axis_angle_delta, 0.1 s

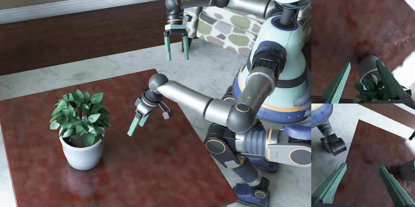R 410 106 713, -36 54 -76, 60 76 24, 80. L 418 498 656, 28 10 -96, 18 97 15, 62. Camera 14 1457 1753, 24 -69 -68, -92 -39 6

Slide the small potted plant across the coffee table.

right position: 1.0 4.5 -2.5; rotation: 0.36 0.48 -0.80 17.6
left position: 3.2 4.5 -4.2; rotation: 0.52 -0.73 -0.45 11.2
